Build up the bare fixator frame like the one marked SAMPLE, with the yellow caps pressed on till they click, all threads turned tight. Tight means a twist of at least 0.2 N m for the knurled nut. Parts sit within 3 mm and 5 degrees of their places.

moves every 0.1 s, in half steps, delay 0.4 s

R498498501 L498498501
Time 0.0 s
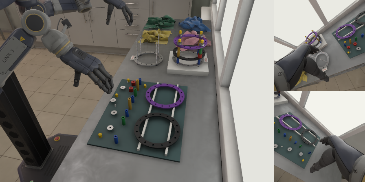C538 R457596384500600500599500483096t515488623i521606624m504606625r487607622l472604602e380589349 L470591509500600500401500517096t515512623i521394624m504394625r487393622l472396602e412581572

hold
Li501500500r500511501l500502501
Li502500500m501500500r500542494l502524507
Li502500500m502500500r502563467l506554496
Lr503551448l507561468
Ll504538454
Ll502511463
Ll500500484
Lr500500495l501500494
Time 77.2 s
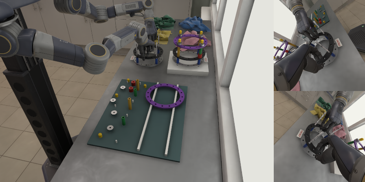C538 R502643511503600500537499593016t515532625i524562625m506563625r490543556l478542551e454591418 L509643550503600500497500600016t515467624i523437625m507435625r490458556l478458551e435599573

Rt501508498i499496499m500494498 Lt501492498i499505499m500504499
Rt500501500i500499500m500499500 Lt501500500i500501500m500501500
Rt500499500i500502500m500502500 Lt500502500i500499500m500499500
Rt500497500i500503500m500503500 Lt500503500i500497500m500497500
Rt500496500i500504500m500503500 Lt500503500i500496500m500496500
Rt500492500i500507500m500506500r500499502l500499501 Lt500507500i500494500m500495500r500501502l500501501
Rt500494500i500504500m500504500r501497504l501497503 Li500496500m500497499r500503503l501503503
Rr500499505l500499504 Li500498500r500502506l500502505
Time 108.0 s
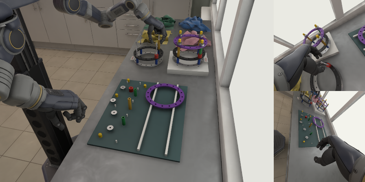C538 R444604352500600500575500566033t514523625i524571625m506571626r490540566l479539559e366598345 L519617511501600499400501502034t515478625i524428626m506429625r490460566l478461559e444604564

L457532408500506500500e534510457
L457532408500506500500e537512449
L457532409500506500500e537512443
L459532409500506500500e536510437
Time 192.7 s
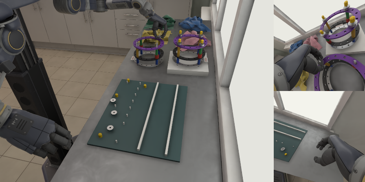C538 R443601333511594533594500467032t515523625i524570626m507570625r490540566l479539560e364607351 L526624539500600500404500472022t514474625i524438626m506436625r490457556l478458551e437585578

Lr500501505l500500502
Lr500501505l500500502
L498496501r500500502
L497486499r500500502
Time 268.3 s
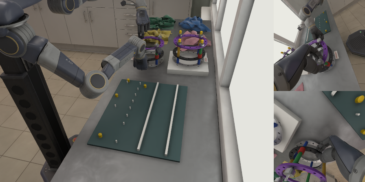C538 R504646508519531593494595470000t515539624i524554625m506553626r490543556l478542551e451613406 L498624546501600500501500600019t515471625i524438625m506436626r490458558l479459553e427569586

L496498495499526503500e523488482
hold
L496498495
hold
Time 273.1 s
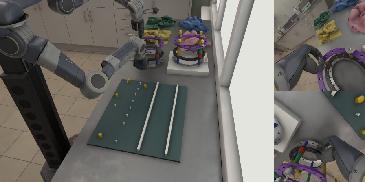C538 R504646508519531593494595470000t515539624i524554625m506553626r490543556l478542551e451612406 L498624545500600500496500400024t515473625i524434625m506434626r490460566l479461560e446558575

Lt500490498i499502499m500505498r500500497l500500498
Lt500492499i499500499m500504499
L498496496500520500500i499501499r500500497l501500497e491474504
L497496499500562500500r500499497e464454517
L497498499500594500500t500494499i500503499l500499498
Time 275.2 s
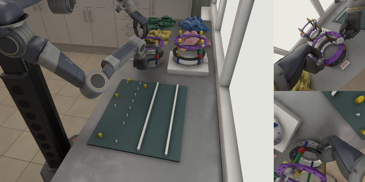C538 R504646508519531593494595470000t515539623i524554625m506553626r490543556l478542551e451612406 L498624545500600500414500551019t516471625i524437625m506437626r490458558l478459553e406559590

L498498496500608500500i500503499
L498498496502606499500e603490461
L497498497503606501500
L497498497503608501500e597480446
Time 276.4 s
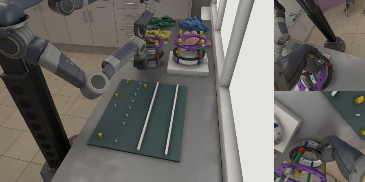C538 R504646507519531593494595470000t515539623i524554625m506553626r490543556l478542551e451613406 L498624545500600499579501562019t516472625i524438625m506437626r490458558l478459553e448566574

Lr500500501e505522496
Le503532497
Lt499497500i500501500m500501500e505524496
L497498497500498500500t500501500i500499500m500499500r500500499
L498494496500494500500t500502500i500498500m500498500e499514498
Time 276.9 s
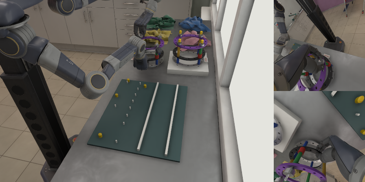C538 R504646508519531593494595470000t515539623i524554625m506553626r490543556l478542551e451613406 L498624545500600500579500561020t515472625i524437626m506437626r490458559l479459554e448566574

L497492499500492500500t500503500i500497500m500497500e502506499
L497488499500482500500t500504500i500496500m500496500e493502505
L497486499502468499500t500506500i500492500m500493500r500500502l500501501e488502512
L497488497500442500500t500504499m500494499r500501504e463512525
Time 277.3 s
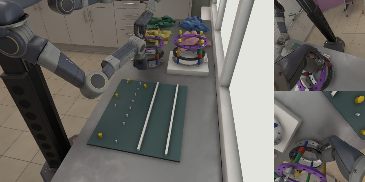C538 R504646508519531593494595470000t515539623i524554625m506553626r490543556l478542551e451612406 L498624545500600500579500562021t515472625i524437626m506436626r490458560l479459554e447571574

L497494499500414500500r500501505l500500503e438516537
L496498500500398500500i500499500r500501504l500500503
L496498500499394498500e404524541
L497498497499392498500t500499500r500500502l500500502e404514534
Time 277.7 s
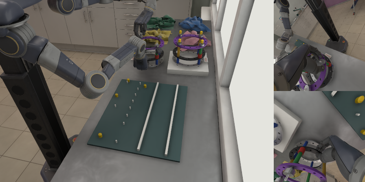C538 R504646508519531593494595470000t515539623i524554625m506553626r490543556l478542551e451612406 L498622545500600500569500573030t515477625i524432626m506431626r490458560l479459554e445572576

L498498496500392500500m500501500l500500501
L498500496499396498500e413496520
L497500499499400498500l500501501
L497498499499408498500e446464510
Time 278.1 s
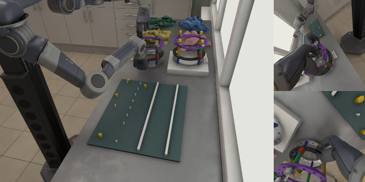C538 R504646508519531593494595470000t515539623i524554625m506553626r490543556l478542551e451612406 L498622545500600500504500600036t515479624i524428626m506428625r490460565l478460558e428576585

L497498497499418498500l501501501
L497498497498424501500
Re502496504 L498498496498426501500e504474500
L498500496500426500500
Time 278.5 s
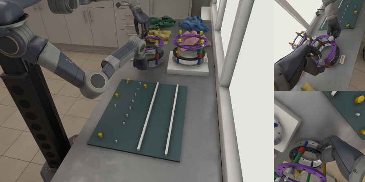C538 R504646508519531593494595470000t515539623i524554625m506553626r490543556l478542551e451612406 L498622545500600501431499573035t515478624i524428626m506428625r490460566l478460559e409575589

L498500496500424500500
L497498499500418500500
Re502500504 L499498498500408500500e580502488
L499498498500400500500
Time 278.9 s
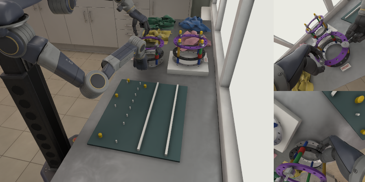C538 R504646508519531593494595470000t515539623i524554625m506553626r490543556l478542551e451612406 L498622545500600500402500522035t515478624i524428626m506428625r490460566l479461560e404566590

L500498500502394499500e614506467
L500498500502392499500e616504455
Re501498502 L497500497501392502500e608478448
L497504497499408503500e587452448
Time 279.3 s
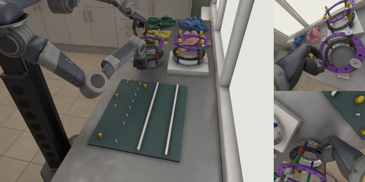C538 R504646508519531593494595470000t515539623i524554625m506553626r490543556l478542551e451612406 L497622545500600499408499461035t515478624i524428626m506428625r490460566l479461560e415566589

L497510497501436502500e560452457
L497512497501462502500e533472475
Le516488487
hold
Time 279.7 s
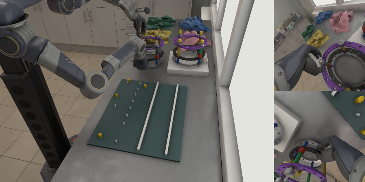C538 R504646508519531593494595470000t515539623i524554625m506553626r490543556l478542551e451613406 L498622545501600499464500407035t515478624i524428626m506428625r490460566l479461560e438565580

L497498499500500500500
hold
Lt500496500i500506500m500505500
hold
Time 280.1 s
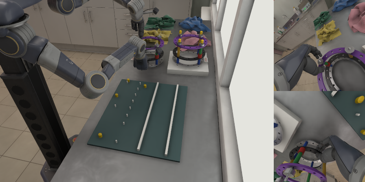C538 R504646508519531593494595470000t515539623i524554625m506553626r490543556l478542551e451613406 L498624545500600500496500400035t515478624i524428626m506428625r490460566l479461560e446558575

Lt500496500i500506500m500505500
Lt500496500i500506500m500505500
Lt500496500i500506500m500505500
Lt500496500i500506500m500505500
Lt500501500m500499500
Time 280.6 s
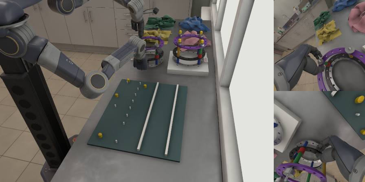C538 R504646508519531593494595470000t515539623i524554625m506553626r490543556l478542551e451613406 L498624545500600500496500400028t515475624i524432626m506432625r490460566l479461560e446558575

Lt500496499i499503499m500502499r500500499l500500499
Lt500493498i499503498m500503498r500500497l500500497
Lt500495499i499502499m500503499
L499498498500524500500t500495499i500503499r500500497l500500497e489472505
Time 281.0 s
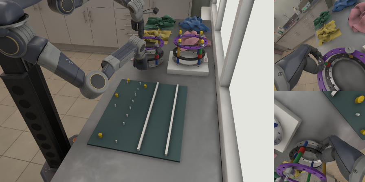C538 R504646508519531593494595470000t515539623i524554625m506553626r490543556l478542551e451613406 L498624545500600500496500400020t515472624i524438626m506436626r490460566l479461560e446558575

L497498499500566500500r500500497l500499498e460448519
L496498500499596498500m500503499e428470539
L496498500499604498500r499499498l500499499
L497498499500606500500t500494499i499503499l500499499
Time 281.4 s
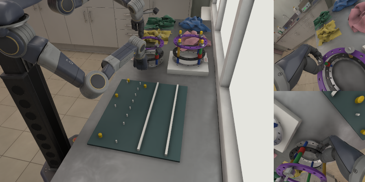C538 R504646508519531593494595470000t515539623i524554625m506553626r490543556l478542551e451613406 L498625545500600500494500400019t515472624i524438626m506436625r490460564l479461557e446558575

L497498499502606499500r500499498e396490536
L497498499499598498500t499493498i499504499m500503499l500500499
L497498497499584498500l501500499e427488513
L497498499500574500500r500499499
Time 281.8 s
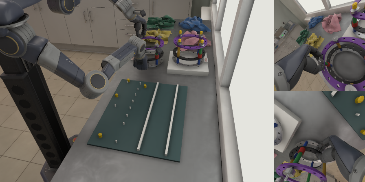C538 R504646508519531593494595470000t515539623i524554625m506553626r490543556l478542551e451612406 L498625545500600499431499428019t516472624i524439626m506437625r490459561l478460555e432551582

L498498501500568500500
L498498501499562498500
L498498501499558498500e485522506
L501498502500558500500
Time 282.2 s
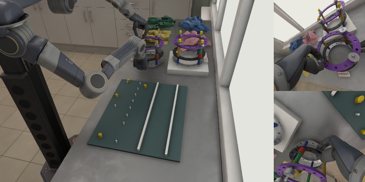C538 R504646508519531593494595470000t515539623i524554625m506553626r490543556l478542551e451612406 L497625545499600500401499490019t516471624i524439626m506437625r490458559l479460554e413548588

L501498502500564500500
L499498498498572501500e510580509
L497498499498578501500
L499498498498590501500e556558494
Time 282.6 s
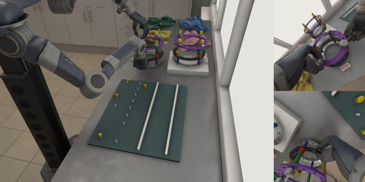C538 R504646508519531593494595470000t515539623i524554625m506553626r490543556l478542551e451612406 L497625545500600501407499536019t516471624i524439626m506437625r490458559l479459554e407549588

L499498498498602501500
L498498496500606500500e598522476
L498498496501606502500
L498498496501606502500e606498457
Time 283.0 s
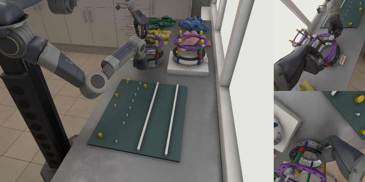C538 R504646508519531593494595470000t515539623i524554625m506553626r490543556l478542551e451613406 L498625545500600501440500580019t516471624i524439626m506437625r490458559l479459554e409564590

L498498494499606503500t498494499l500500499
L496498495501608502500e592488446
L496498495501598502500e578472449
L498496494501558502500
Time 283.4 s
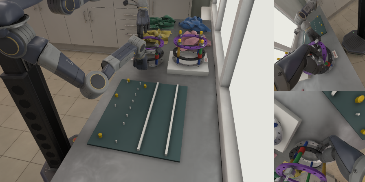C538 R504646508519531593494595470000t515539623i524554625m506553626r490543556l478542551e451613406 L498625545501600500515499599019t516472624i524439626m506437625r490458559l479459554e428570585

hold
hold
hold
Lt498495499i500502500m500501500
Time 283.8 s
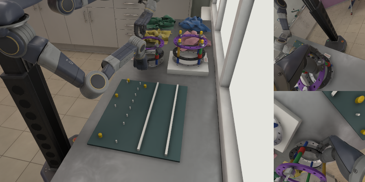C538 R504646508519531593494595470000t515539623i524554625m506553626r490543556l478542551e451613406 L498625545501600500577500564019t516472624i524439625m506438625r490458559l479459553e446566575

Lr500501500l500500501
Re500498504 Lt498494499r500501501e505512496
Re503492501 L497498497i499502499e503524497
Lm500502499e503528497
Lt499498500i500501500m500501500e505524496
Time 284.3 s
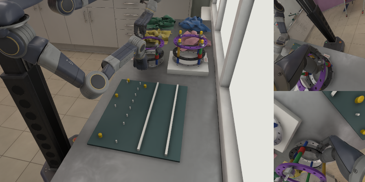C538 R504646508519531593494595470000t515539623i524554625m506553626r490543556l478542551e451613406 L498624545500600500579500561019t516472624i524439626m506437625r490458559l479459553e448565574

L497498497500498500500t500501500i501500500m500499500r500500499
L497496497500496500500t500502500i500498500m500498500e499514498
L497492499500492500500t500503500i500497500m500497500e500506500
L497488499500480500500t500504500i500495500m500496500
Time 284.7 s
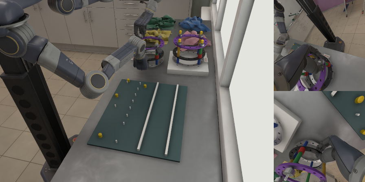C538 R504646508519531593494595470000t515539623i524554625m506553626r490543556l478542551e451612406 L498624545500600500579500561019t515472625i524439626m506437625r490459560l478459554e448569574

L497484499500468500500t500506500i500489500m500493500r500500502l500500502
L497486499500444500500t500503500i499492500l500501504
L497494499500414500500e438516537
L496498500500396500500r500500502l501501503
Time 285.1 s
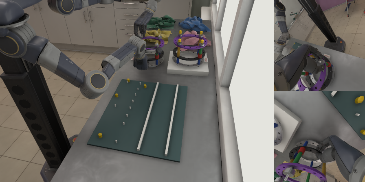C538 R504646508519531593494595470000t515539623i524554625m506553626r490543556l478542551e451612406 L498624545500600500577500564024t515474625i524437626m506435626r490459559l478459554e447572574

Rt502525488i497490496 L496498500500392500500e404520541
L497500497499392498500r500500502
L498500496499394498500r499500502l500500501e407506526
L498498496499396498500l500500501
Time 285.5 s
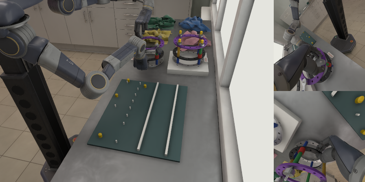C538 R504646508519531593494595470000t515539623i524554625m506553626r490543556l478542551e451612406 L498622545500600500543500590036t515479625i524428626m506428626r490459561l478460557e438574580

L497498497500400500500r500500502
L497498497500408500500e444466511
L497498497499418498500
L497498497499424498500r500501501
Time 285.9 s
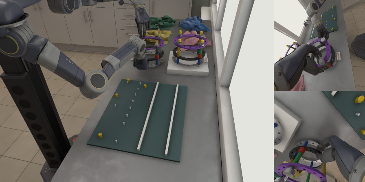C538 R504646508519531593494595470000t515539623i523554625m506553626r490543556l478542551e451612406 L498622545500600500463500593036t515479625i524428626m506428626r490459563l479461559e417577588

L498500496498426501500
L498500496498426501500r500501501e522482500
L499500498500424500500
L500498500500418500500
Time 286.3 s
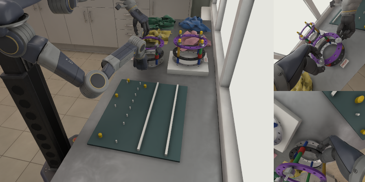C538 R504646508519531593494595470000t515540623i523554625m506553626r490543556l478542551e451612406 L498622545500600500412500548036t515479625i524428626m506428626r490459565l479461559e404570590

L499496498500408500500
L499498498500400500500
L499498498500396500500e615506464
L499500498501392502500e616506455
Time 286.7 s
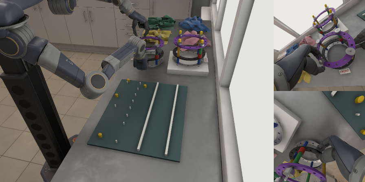C538 R504646508519531593494595470000t515539623i523554625m506553626r490543556l478542551e451613406 L497622545500600500400500493036t515479625i524428626m506428626r490460566l479461559e407566590

L497500497501392502500e612480446
L495506498501408502500e588452447
L495512498501434502500e557452461
L497510499501462502500e534468473
